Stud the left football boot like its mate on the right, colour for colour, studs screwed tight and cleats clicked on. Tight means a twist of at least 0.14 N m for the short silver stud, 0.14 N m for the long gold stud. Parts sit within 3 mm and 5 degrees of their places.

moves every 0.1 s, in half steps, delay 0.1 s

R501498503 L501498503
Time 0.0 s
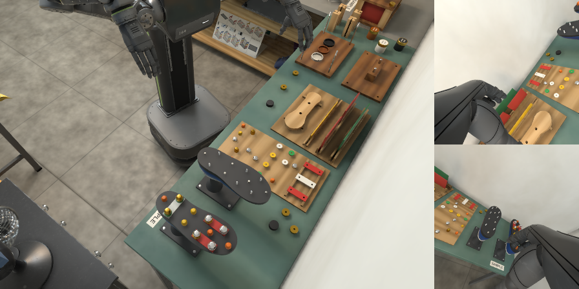C556 R454651418500600500561500421081t513490603i518589604m503590605r489590602l476588586e381636474 L563665462500600500439500579081t513510603i518411604m503410605r489410602l476412586e563626556

R501492503 L501494503
R501480503e503480499 L501480503e501484498
R499460504e503462499 L499462504e501464498
R499444504e503446499 L499444504e500450500
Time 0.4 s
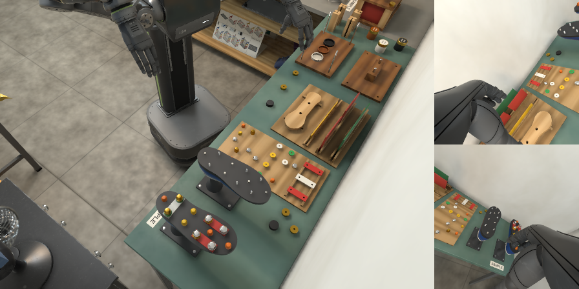C556 R454649418500600500561500421081t513490603i518589604m503590605r489590602l476588586e381636474 L563663462500600500439500579081t513510603i518411604m503410605r489410602l476412586e563625556

R499434504e504440501 L499434504e498444499
R501438503e504442501 L501438503e499446497
R501444503e503444499 L501444503e499448497
R501458503e498452496 L501458503e503450499
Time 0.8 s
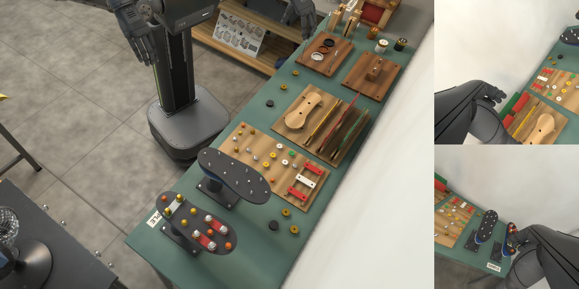C556 R454639418500600500561500421081t513490603i518589604m503590605r489590602l476588586e381626474 L563653462500600500439500579081t513510603i518411604m503410605r489410602l476412586e562617556

R501474503 Le503466499
hold
hold
hold
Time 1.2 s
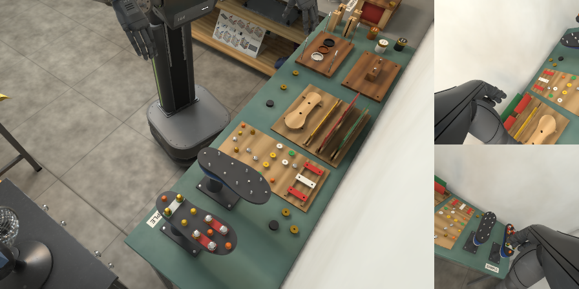C556 R454635418500600500561500421081t513490603i518589604m503590605r489590602l476588586e381621474 L563649462500600500439500579081t513510603i518411604m503410605r489410602l476412586e563610556

hold
B502498499
B508492498
R499498502 B517485496
B525477494
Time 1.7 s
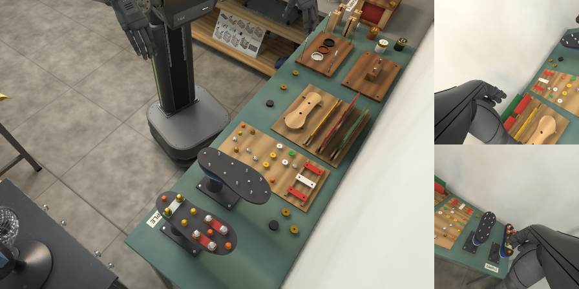C556 R454635417500600500561500421081t513490603i518589604m503590605r489590602l476588586e381620472 L563649461500600500439500579081t513510603i518411604m503410605r489410602l476412586e563610553

B532471492
B538465491
B543461490
B545458489
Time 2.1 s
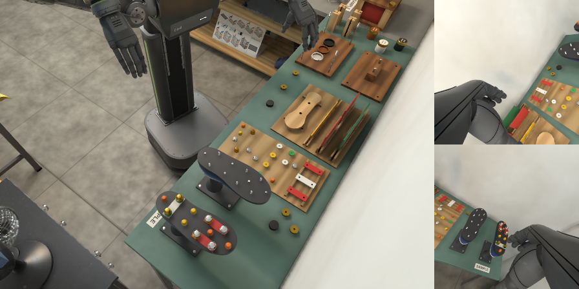C556 R449635399500600500559500419081t513490603i518589604m503590605r489590602l476588586e377620456 L559649439500600500441500581081t513510603i518411604m503410605r489410602l476412586e561610533

B547456488
B548455488
B547457488
B544459489
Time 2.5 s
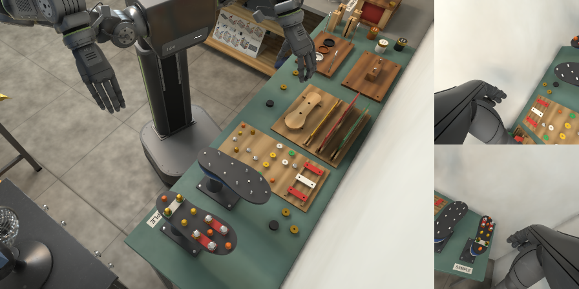C556 R440635371500600500556500417081t513490603i518589604m503590605r489590602l476588586e371620431 L552649408500600500444500583081t513510603i518411604m503410605r489410602l476412586e557610501

B540463490
B535468492
B529474493
B521480495
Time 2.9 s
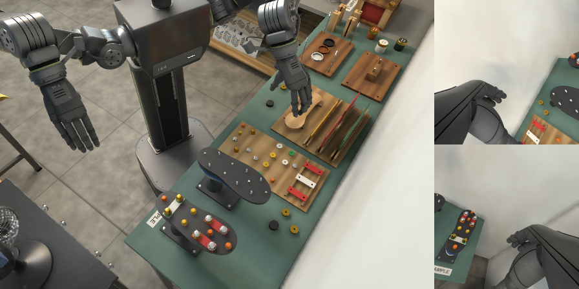C556 R432635347500600500554500416081t513490603i518589604m503590605r489590602l476588586e364620409 L544649380500600500446500584081t513510603i518411604m503410605r489410602l476412586e553610475

B513488497
hold
hold
hold
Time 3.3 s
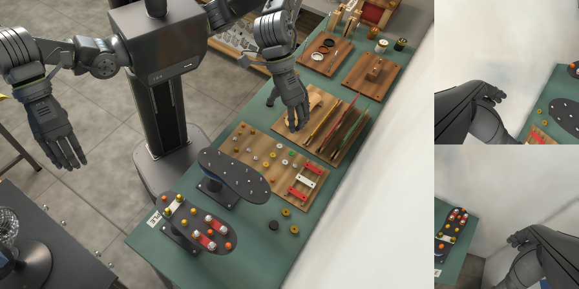C556 R429635338500600500553500415081t513490603i518589604m503590605r489590602l476588586e362620402 L542649371500600500447500585081t513510603i518411604m503410605r489410602l476412586e552610465

hold
hold
hold
hold
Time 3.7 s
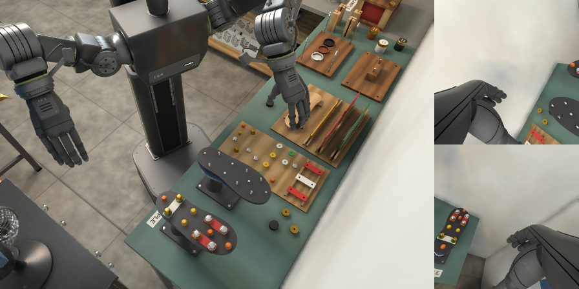C556 R429635339500600500553500415081t513490603i518589604m503590605r489590602l476588586e362620402 L542649372500600500447500585081t513510603i518411604m503410605r489410602l476412586e551610465

hold
hold
hold
hold
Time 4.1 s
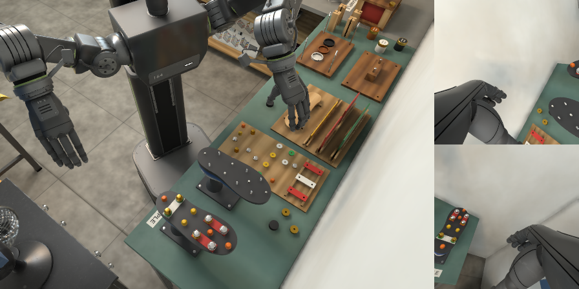C556 R429635339500600500553500415081t513490603i518589604m503590605r489590602l476588586e362620402 L542649372500600500447500585081t513510603i518411604m503410605r489410602l476412586e551610465

E502501
E518511
E545528
E571543
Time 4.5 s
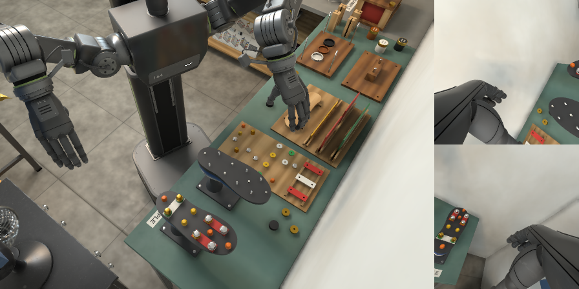C556 R429635339500600500553500415081t513490603i518589604m503590605r489590602l476588586e362620402 L542649371500600500447500585081t513510603i518411604m503410605r489410602l476412586e551610465

E580549
E566540
hold
hold
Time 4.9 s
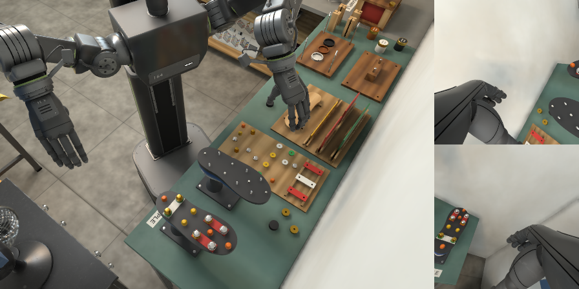C556 R429635339500600500553500415081t513490603i518589604m503590605r489590602l476588586e362620402 L542649372500600500447500585081t513510603i518411604m503410605r489410602l476412586e551610465

hold
hold
hold
hold
hold
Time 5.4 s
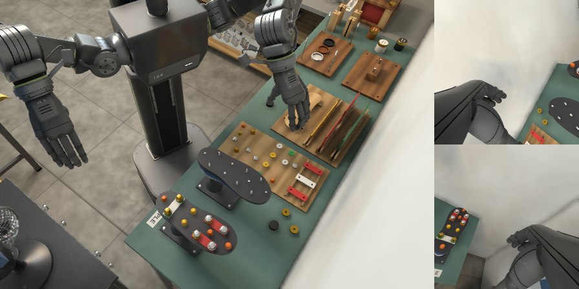C556 R429635339500600500553500415081t513490603i518589604m503590605r489590602l476588586e362620402 L542649372500600500447500585081t513510603i518411604m503410605r489410602l476412586e551610465

hold
Li501500500r500506501l500501500
Lm501500500r500528499l501515506
Li502500500r501552479l504541500
Lm502500500r502547457l506552478
Lr500525460l504535462
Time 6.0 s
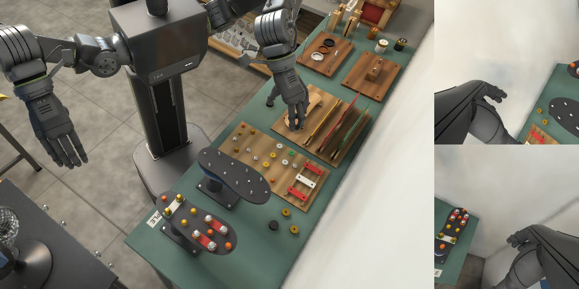C556 R429635339500600500553500415081t513490603i518589604m503590605r489590602l476588586e362620402 L542649372500600500447500585081t513510603i519411604m504410605r491454591l479444590e551610465

Lr500503477l501513467
Lr501500494l500501486
Lr501500498
L504506505500504500500t500495501i500508501m500505500r501500497l501499497
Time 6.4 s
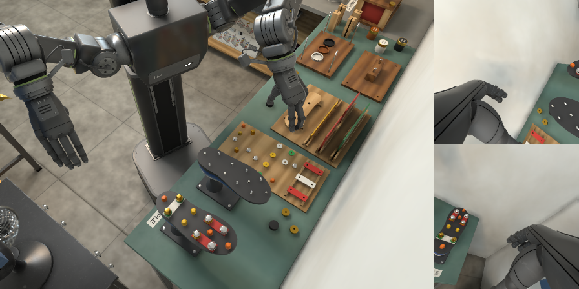C556 R429635339500600500553500415081t513490603i518589604m503590605r489590602l476588586e362620402 L542649372500600500447500585081t513511603i520411604m505410605r491467558l482468553e551610465

L512524505500510500500t500490501i500513501m500511500
L525548507500520500500t500489501i500513500m500512500
L539576508500530500500t500487500i500511500m500512500
L550596509500540500500t500488500i500512500m500512500e562558520
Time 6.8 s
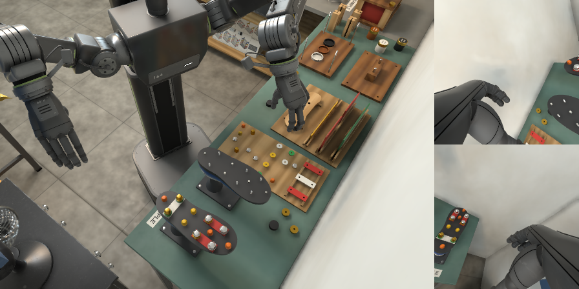C556 R429635339500600500553500415081t513490603i518589604m503590605r489590602l476588586e362620402 L544654372500600500453500588064t513500605i520425605m505422605r492466556l482467550e554612466

L555608511500544500500t500488500i500512500m500512500e565568520
L555614511498546501500t500489500i500505500m500511500e562574520
L556616513498548501500t500496500i500504500m500505500e558582518
L557616511498548501500t500497500m500503500e553586515
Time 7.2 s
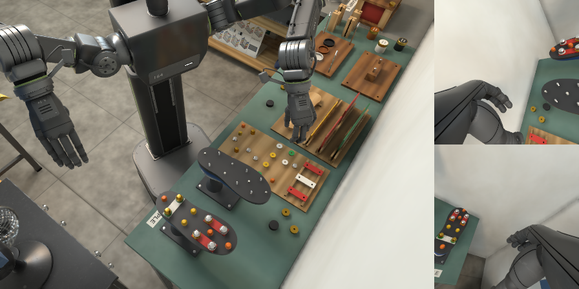C556 R429635339500600500553500415081t513490603i518589604m503590605r489590602l476588586e362620402 L553672373500600500477500597036t513486605i520437605m505437605r492466556l482467550e564622469

L557616511500548500500t500497500i500503500m500502500e547588512
L559616510500548500500t501483496i499509498m500509497r500500498l500500498e541590504
L557616511500548500500t500498500i500501500m500502500r499500500l500501500e535594501
L557616511499548498500t500503500i500497500m500498500r500500501e529596496
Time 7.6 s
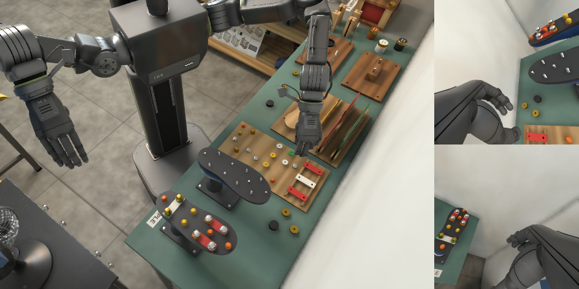C556 R429635339500600500553500415081t513490603i518589604m503590605r489590602l476588586e362620402 L563692374500600501505499600021t513476603i519443604m505443604r492466555l482467549e573637471

L557616511497548500500r500500501l500500501e520592493
L557616511497548500500
L556612510497548500500
L548602509499546498500
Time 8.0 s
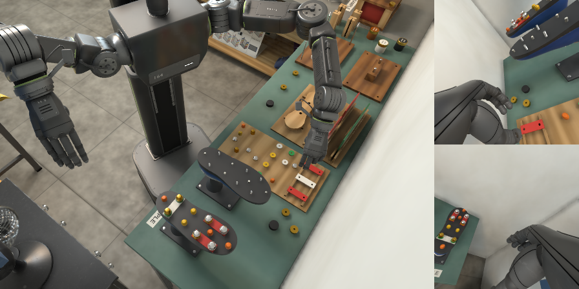C556 R429635339500600500553500415081t513490603i518589604m503590605r489590602l476588586e362621402 L573711376499600500532500595031t513482604i520439605m505439605r492466556l482467550e577652470

L538580507499546498500
L526562506499540498500
L521554506500528500500
L518554506500516500500
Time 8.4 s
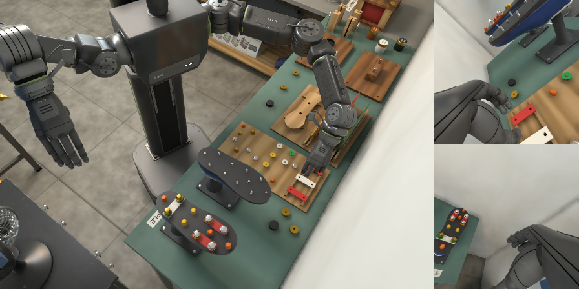C556 R429635339500600500553500415081t513490603i518589604m503590605r489590602l476588586e362621402 L579725376500600500554500584031t513483604i520438605m505439605r492466556l482467550e576665466

L518558506
L517560504
L511558504
L507546502e490522482
